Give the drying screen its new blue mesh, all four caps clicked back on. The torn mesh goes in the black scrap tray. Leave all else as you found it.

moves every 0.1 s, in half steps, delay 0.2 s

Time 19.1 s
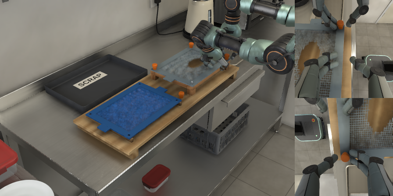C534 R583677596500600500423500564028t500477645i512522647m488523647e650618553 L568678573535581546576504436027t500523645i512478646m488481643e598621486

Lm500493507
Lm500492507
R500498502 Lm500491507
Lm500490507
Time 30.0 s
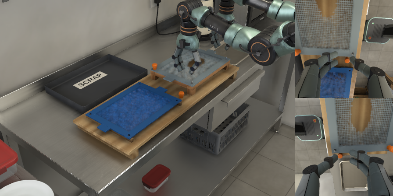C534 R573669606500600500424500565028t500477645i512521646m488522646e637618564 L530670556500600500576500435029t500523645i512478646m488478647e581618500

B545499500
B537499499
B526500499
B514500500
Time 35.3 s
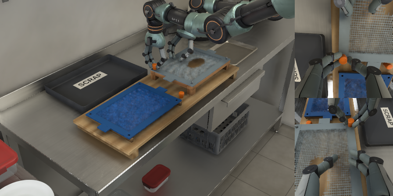C534 R529677594460581458424496565027t500477645i512522647m488519646e619618578 L506677576500600500576500435010t500514644i512488646m488487646e557611517

Rm500526506 L498488500t500467479i500527486m500529485
L498486500t500464475i500530483m500532482
Rm500528505 L496484502t500463474i500532482m500534481
L496482502i500532481
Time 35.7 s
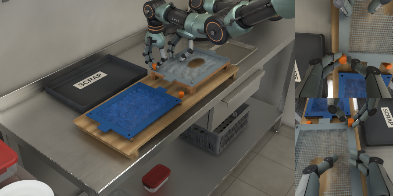C534 R529677594460581458424497565027t500477645i512522647m488519646e619619578 L506677576500600500576500435009t500513644i512487646m488486646e558612516

Rm500528505 L498494500t500466477i500530483m500533482
Rm500527505 L496500500t500470482i500526486m500529485
Lt500474486i500523489m500526488
L494500502t500474485
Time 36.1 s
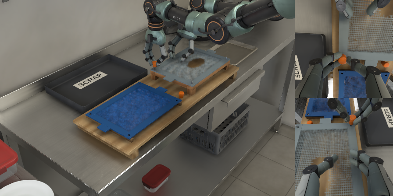C534 R530677593460581458424496565029t500477645i512522647m488522646e619618578 L506674576500600500576500435009t500513643i512487646m488486646e558612517

Rm500526505 L496500502m500526487
L496498502
hold
L496500502
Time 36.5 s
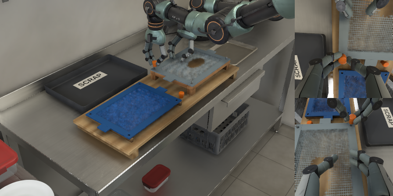C534 R529677593460581458424497565028t500477645i512522647m488522646e619619578 L506674576500600500576500435009t500513644i512487646m488486646e558612517

L496500502
L496498502
hold
L494496502
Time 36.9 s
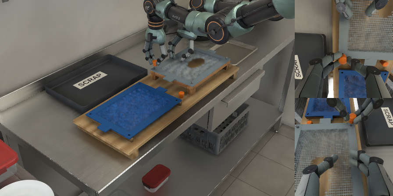C534 R529677593460581458424497565028t500477645i512522647m488522646e619619578 L506673576500600500576500435009t500513644i512487646m488486646e558612517

L494492502
Rm500526505 L494492502
hold
hold
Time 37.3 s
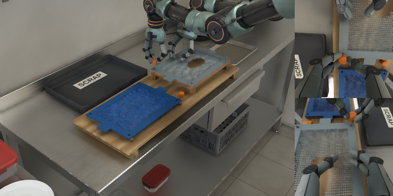C534 R529677593460581458424497565028t500477645i512522647m488522646e619619578 L506671576500600500576500435009t500513644i512487646m488486646e558612517

L496502502
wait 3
L494506502
L492506502
hold
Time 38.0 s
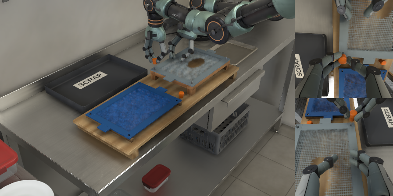C534 R529677593460581458424497565028t500477645i512522647m488521646e619619578 L506671576500600500576500435009t500513644i512487646m488486646e558612517

L494504502
hold
hold
R504522496 L488502488t500480490i500519491m500521490
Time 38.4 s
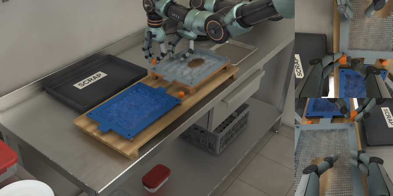C534 R529677593460581458424497565028t500477645i512522647m488521646e619619578 L505672576500600500576500435009t500513644i512487646m488486646e557611517

R504500500m500525505 L480502464t500485493i500515493m500517492
R510486516504500488500 L474518450t500488495i500512495m500515494
R522480540514500480500 L477540448t500490496i500510496m500513495
R535476556524500476500m500503500 L486556462t500491497i500509497
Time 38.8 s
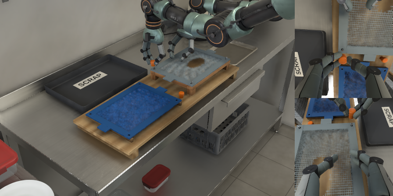C534 R530676594463583458424499565037t500477645i512522647m488539651e619619578 L502673570500600500576500435011t500514644i512488646m488486646e557615513

R545478564528500476500m500483497 L500564480t500491497i500507497m500511496
R547480566528500474500m500479496 L506558492t500492497m500510496
R545482568528500474500m500482496 L506546498
R543486568530498474500 L502526500t500492497i500505498m500508497
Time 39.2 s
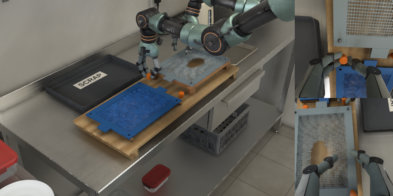C534 R538673608478594474424500565033t500477645i512522647m488531649e618617580 L500686565501600500576500435012t500516645i512488646m488487646e556618509

R541488570530498474500
R535488558526500478500 L502502498
R530488546520500482500m500499500 Lt500490497i500506498m500509497
R520494528514500488500 Lt500489496
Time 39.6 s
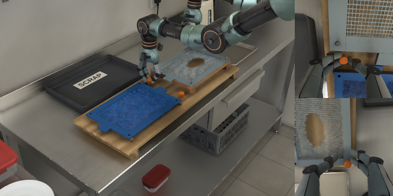C534 R546670622495600494424500565029t500477645i512522647m488523646e617613583 L500689566500600500576500435012t500516645i512488646m488487646e555617510

Li500507497m500510496
R502498500
R502498498
hold
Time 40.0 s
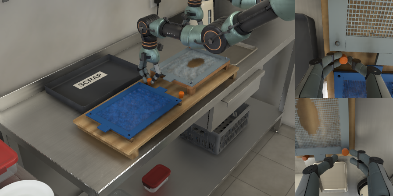C534 R549669626500600500424500565029t500477645i512522647m488522646e616612583 L500689566500600500576500435011t500516645i512488646m488487646e555617510

Lt500495498i500503499m500505498
L502500498t500501500i500499500m500499500
Lt500502500i500498500m500498500
Lt500503500i500497500m500497500
Lt500503500i500496500m500496500
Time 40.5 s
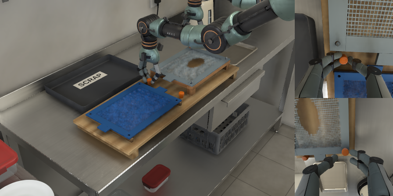C534 R549670626500600500424500565029t500477645i512522647m488522646e616612583 L500689566500600500576500435014t500518645i512487646m488486646e555616510

Lt500505500i500493500m500494500
L504496498m500494500
Li500495500
L504480498i500497501
